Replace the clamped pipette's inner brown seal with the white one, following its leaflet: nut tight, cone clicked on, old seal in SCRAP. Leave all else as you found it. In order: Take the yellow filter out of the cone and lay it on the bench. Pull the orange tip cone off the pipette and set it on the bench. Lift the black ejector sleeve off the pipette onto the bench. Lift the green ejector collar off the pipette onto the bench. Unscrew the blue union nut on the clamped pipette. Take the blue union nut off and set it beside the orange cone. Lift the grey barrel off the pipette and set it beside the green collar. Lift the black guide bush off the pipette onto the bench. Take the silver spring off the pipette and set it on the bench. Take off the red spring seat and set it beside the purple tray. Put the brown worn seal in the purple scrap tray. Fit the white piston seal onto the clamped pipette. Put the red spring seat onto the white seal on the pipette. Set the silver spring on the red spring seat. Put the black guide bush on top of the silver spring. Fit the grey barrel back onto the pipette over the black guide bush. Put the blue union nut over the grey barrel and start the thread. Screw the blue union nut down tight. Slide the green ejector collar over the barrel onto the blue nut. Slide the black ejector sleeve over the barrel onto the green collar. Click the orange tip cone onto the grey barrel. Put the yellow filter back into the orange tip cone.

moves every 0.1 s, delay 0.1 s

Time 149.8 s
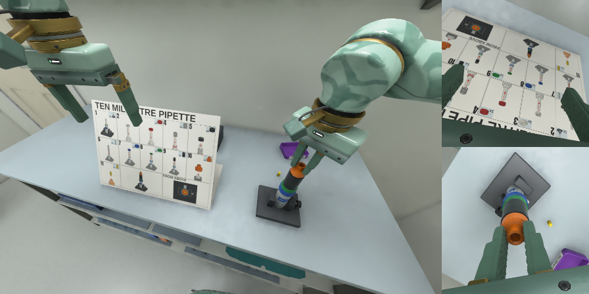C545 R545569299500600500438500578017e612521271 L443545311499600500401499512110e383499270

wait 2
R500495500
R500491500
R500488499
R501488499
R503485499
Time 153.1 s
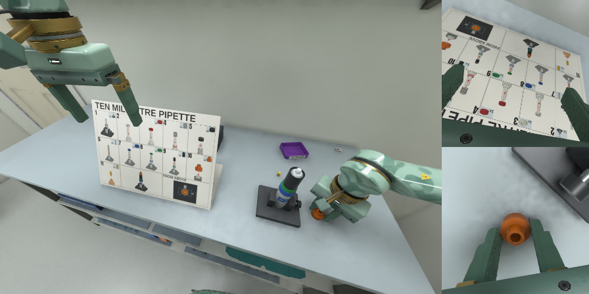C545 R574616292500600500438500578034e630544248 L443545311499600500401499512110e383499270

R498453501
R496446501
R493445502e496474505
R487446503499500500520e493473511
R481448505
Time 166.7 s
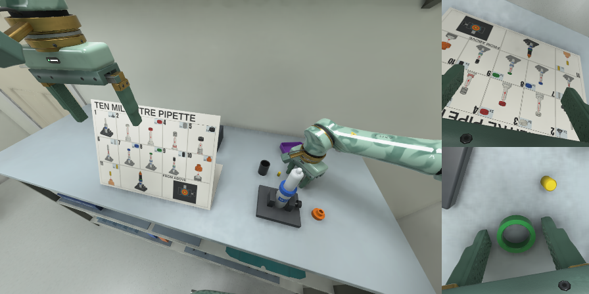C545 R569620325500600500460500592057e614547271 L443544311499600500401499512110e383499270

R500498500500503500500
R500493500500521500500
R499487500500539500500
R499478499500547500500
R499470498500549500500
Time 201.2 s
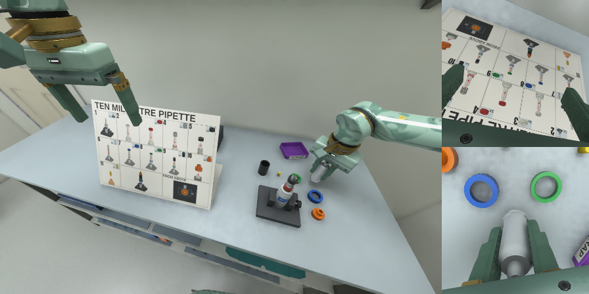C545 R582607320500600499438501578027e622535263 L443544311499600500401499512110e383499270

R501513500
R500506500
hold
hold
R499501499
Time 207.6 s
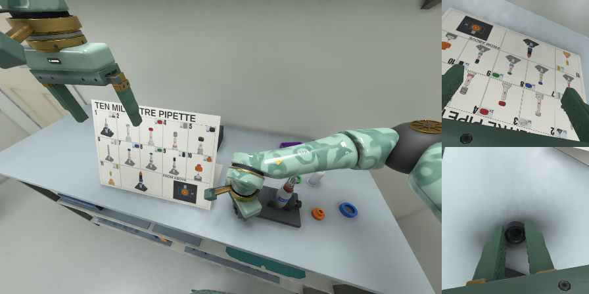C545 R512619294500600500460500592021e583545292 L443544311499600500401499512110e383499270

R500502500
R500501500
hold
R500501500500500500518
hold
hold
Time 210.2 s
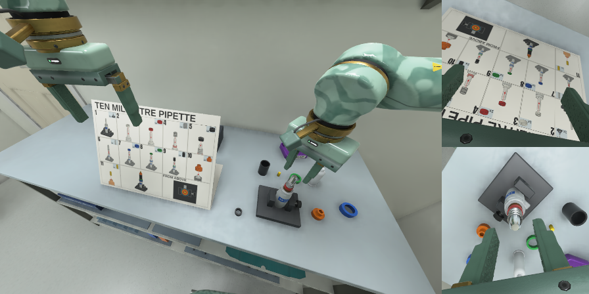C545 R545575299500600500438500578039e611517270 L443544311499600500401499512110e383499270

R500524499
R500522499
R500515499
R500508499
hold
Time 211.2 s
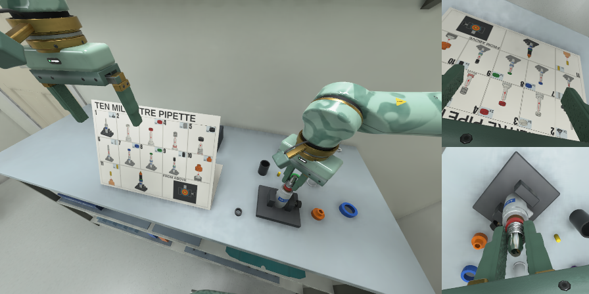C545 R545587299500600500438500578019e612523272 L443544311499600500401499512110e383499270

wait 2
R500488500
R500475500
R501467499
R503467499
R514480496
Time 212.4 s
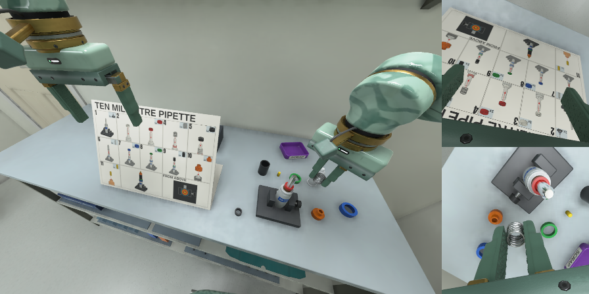C545 R560579296499600500438500578019e622521258 L443544311499600500401499512110e383499270

R536542489
R535543490
R533544491
R531544491
R526541492500500499500
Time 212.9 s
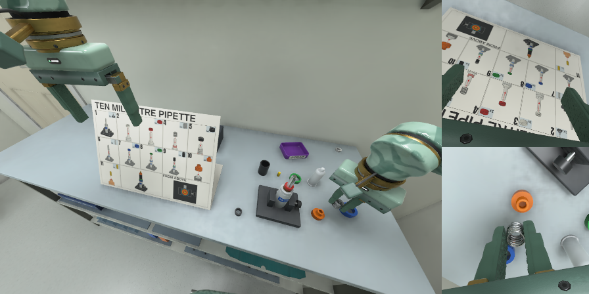C545 R580602290499600500438500578019e632534242 L443544311499600500401499512110e383499270

R520536494
R511526497
R504515498
R500506499
hold
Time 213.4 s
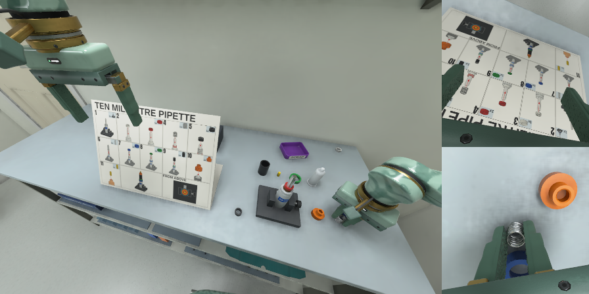C545 R589619288500600499438500578019e634540236 L443544311499600500401499512110e383499270

hold
hold
R499501500500500500521
hold
hold
hold
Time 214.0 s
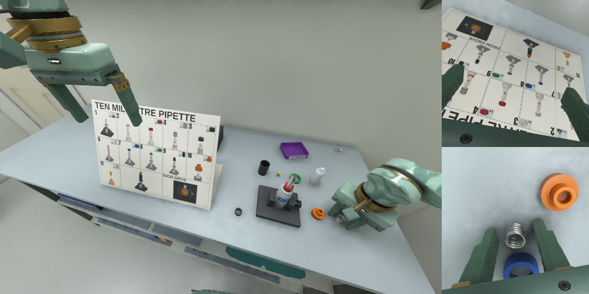C545 R589619288500600500438500578040e634540237 L443544311499600500401499512110e383499270

R500491499
R500479500
R496466501
R489455503e499483503
R480451506
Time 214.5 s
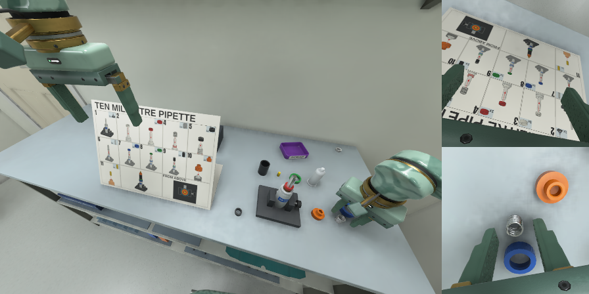C545 R588611288500600500438500578040e634538235 L443544311499600500401499512110e383499270

R471454508
R464458509
R460460510
R457463511
R455466512500500501500
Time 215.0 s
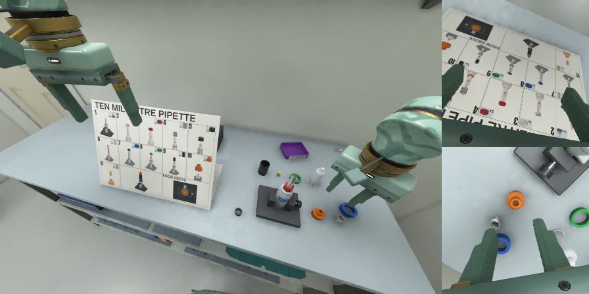C545 R572587292501600500438500578040e629527248 L443544311499600500401499512110e383499270

R454472512
R453479511
R460489509
R473500506
R486505503
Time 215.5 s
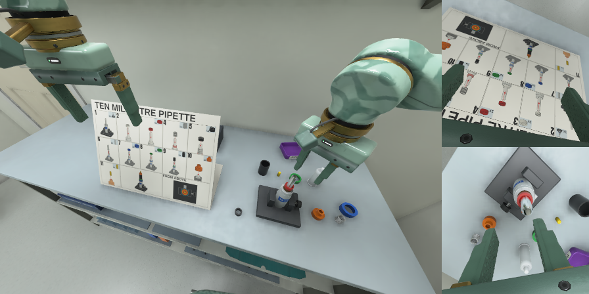C545 R549574298501600500438501578040e614517267 L443544311499600500401499512110e384499270

hold
hold
R500500500
hold
R500507500
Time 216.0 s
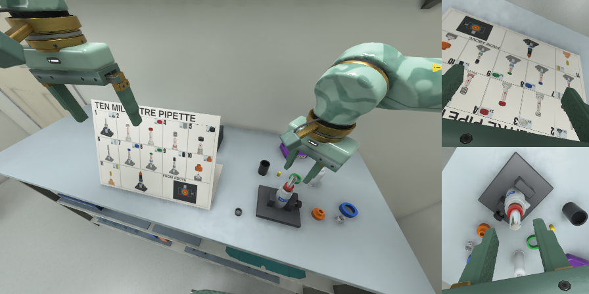C545 R545575299500600500438500578040e611518270 L443544311499600500401499512110e383499270

R500519499
R501527499
R501530499
R500525499
R500515499
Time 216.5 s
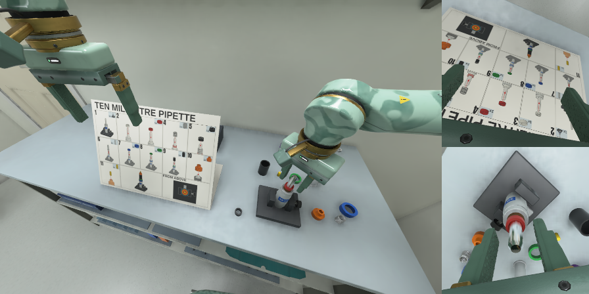C545 R545587299500600499438500578040e612524272 L443544311499600500401499512110e383499270

R500506499
hold
hold
R500500500500500500460
hold
hold
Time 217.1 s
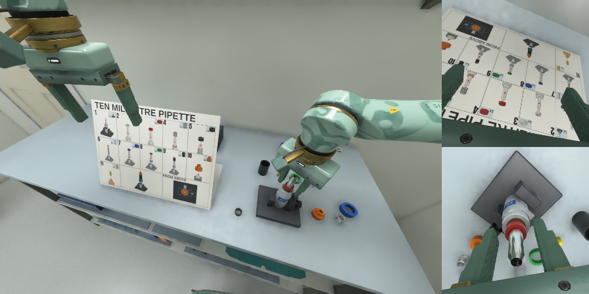C545 R545590299500600500438500578036e612526273 L443544311499600500401499512110e383499270

R500499499
hold
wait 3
R500488499
R500475500
R500465499
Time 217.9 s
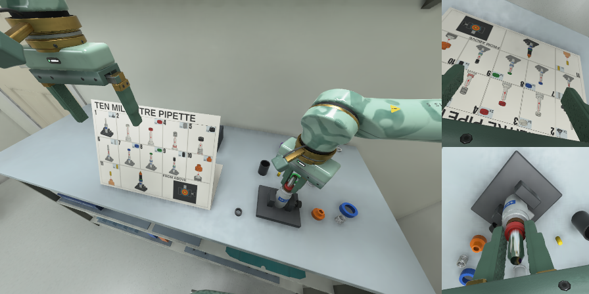C545 R545588299500600500438500578021e612525272 L443544311499600500401499512110e383499270

R500462501
R502466506
R504475513
R507493525
R511511536
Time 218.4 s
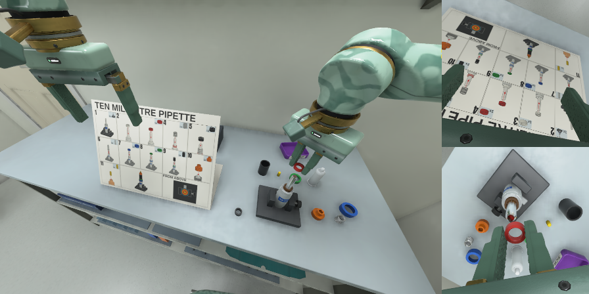C545 R546571302500600500438500578021e611516270 L443544311499600500401499512110e383499270

R512526540
R512535538
R511539535
R510542533
R510544532501500499500
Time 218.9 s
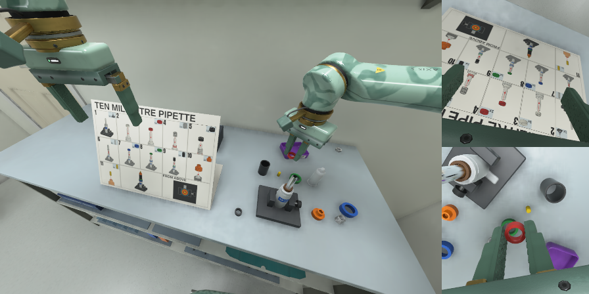C545 R552584322499600499438501578021e607523276 L443544311499600500401499512110e383499270

R510545531
R509545529
R508546527
R507542522
R505536516
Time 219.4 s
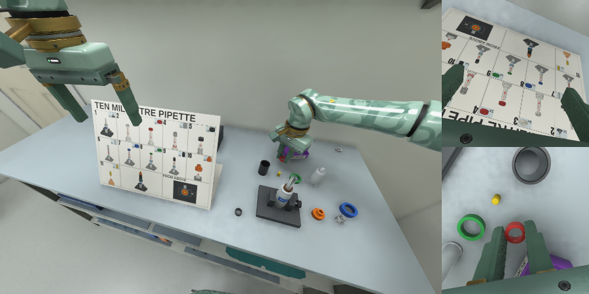C545 R557608339500600498438501578021e600537284 L443544311499600500401499512110e383499270

R503525508
R501515502
R500507500
hold
hold
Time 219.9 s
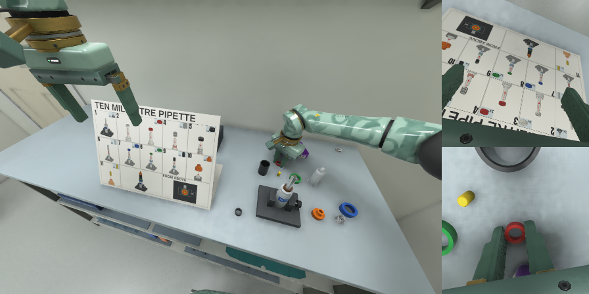C545 R558620344500600499438500578021e596544286 L443544311499600500401499512110e383499270

hold
R500501499501500500519
hold
hold
hold
R499493499
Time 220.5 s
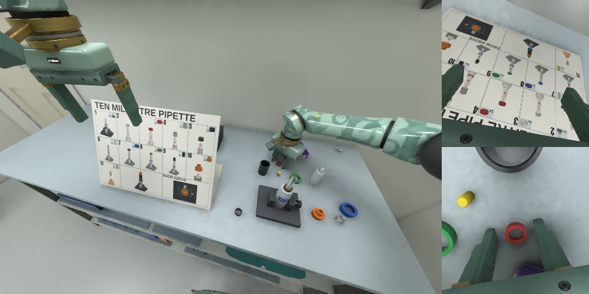C545 R558620344500600500438500578040e597544286 L443544311499600500401499512110e383499270

R498482497
R497469489
R494459478
R491455471
R490455468
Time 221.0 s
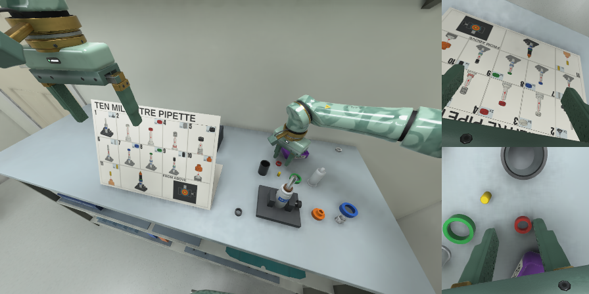C545 R557608339500600501438499578040e601537283 L443544311499600500401499512110e383499270

R490456466
R489457464
R489459462
R488462460
R488467459498500501500
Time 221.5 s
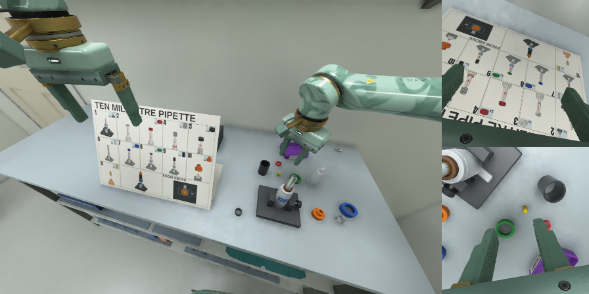C545 R551585320500600501438499578040e608523275 L443544311499600500401499512110e383499270

R487474458
R489485463
R493498474
R496503486
R498503494
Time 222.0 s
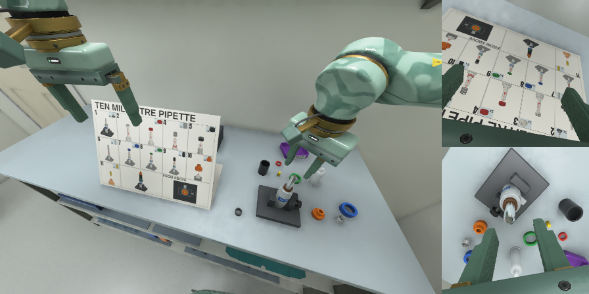C545 R546574301500600501438500578040e612518270 L443544311499600500401499512110e383499271

hold
hold
hold
R500508500
R500518499
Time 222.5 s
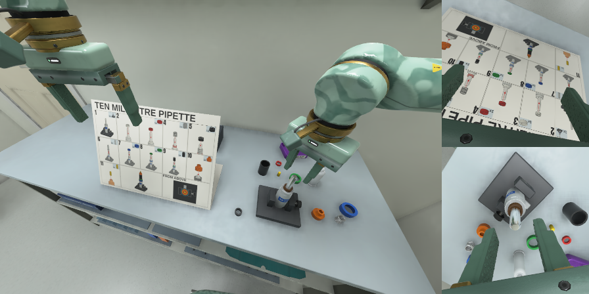C545 R545575300500600500438500578040e612518270 L443544311499600500401499512110e383499270

R500527499
R500531499
R500526499
R500518500
R500511499
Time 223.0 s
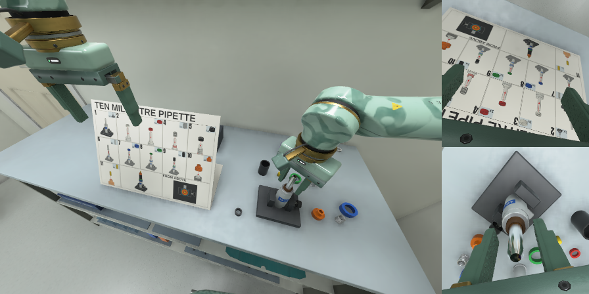C545 R545589299500600499438500578040e612525272 L443544311499600500401499512110e383499270

R500506499
hold
R500500500
R500500500500500500460
hold
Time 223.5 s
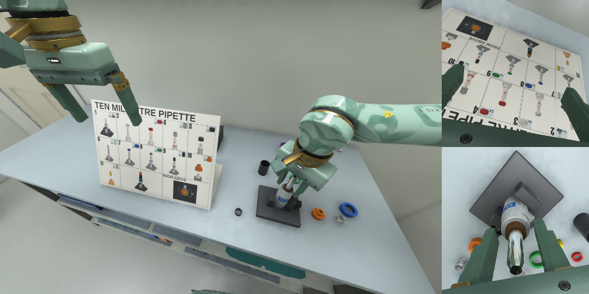C545 R545592300500600500438500578040e612527273 L443544311499600500401499512110e383499270

hold
hold
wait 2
R500488499
R500476500
R500468500
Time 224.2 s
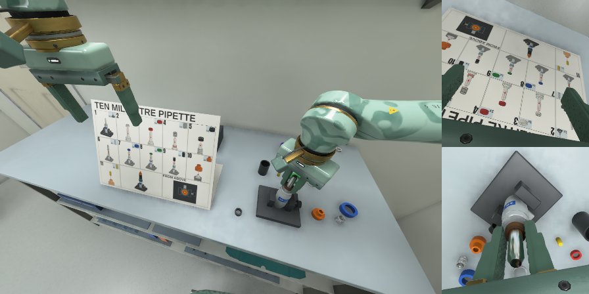C545 R545589299500600500438500578021e612526273 L443544311499600500401499512110e383499270

R500464500
R501466501
R502472504
R508487513
R514502524
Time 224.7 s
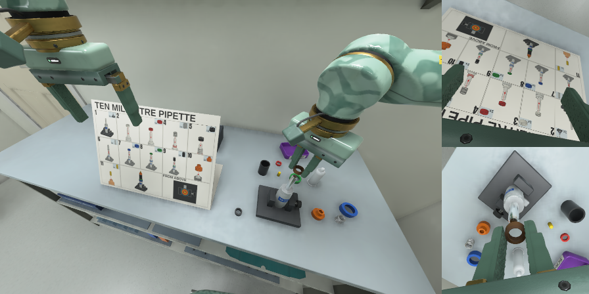C545 R546572301500600500438500578021e612517270 L443544311499600500401499512110e383499270

R520514533
R522522538501500499500
R523525539
R523526539
R524526539
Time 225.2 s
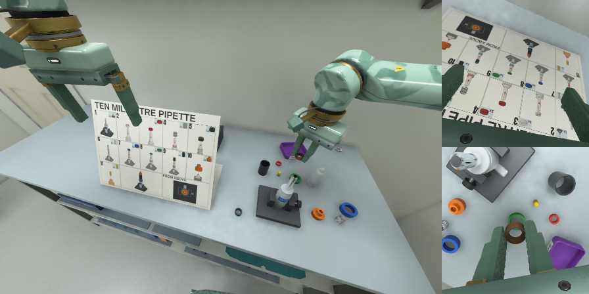C545 R557582320500600499438501578021e611521272 L443544311499600500401499512110e383499270

R524526540
R523526540
R523527539
R523526539
R523526539501500499500
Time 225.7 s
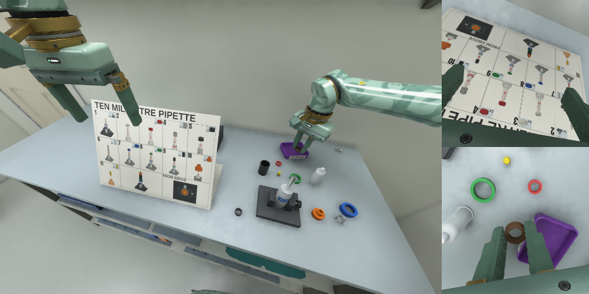C545 R570596342499600499438500578021e606530279 L443544311499600500401499512110e383499270

R522526537
R520524534
R515519526
R509513517
R504506508
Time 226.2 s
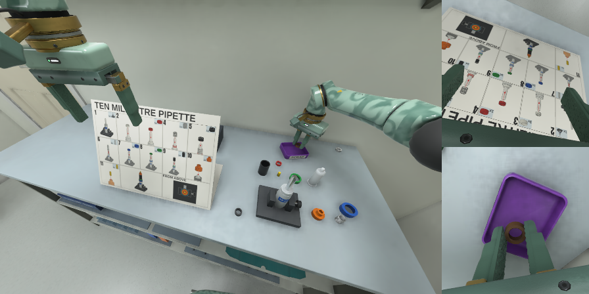C545 R580608359499600499438500578021e591540288 L443544311499600500401499512110e383499270

R501502502
hold
hold
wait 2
R496503499
R493507498
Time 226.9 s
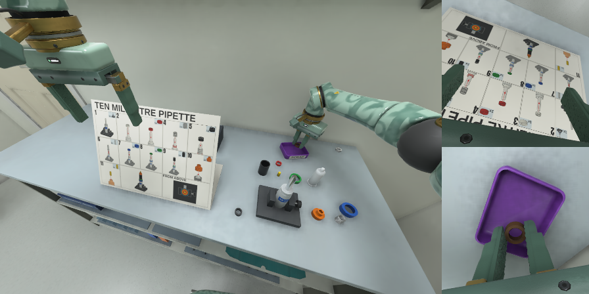C545 R580610361500600500438500578021e588542290 L443544311499600500401499512110e383499270

R494515498
R498521499
R500519500
R500512500
R500505499
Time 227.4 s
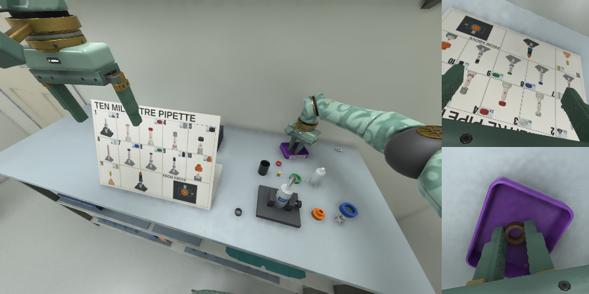C545 R578618360499600500438500578021e586547290 L443544311499600500401499512110e383499270

hold
R500501499500500499500
hold
hold
R500501500500500500510
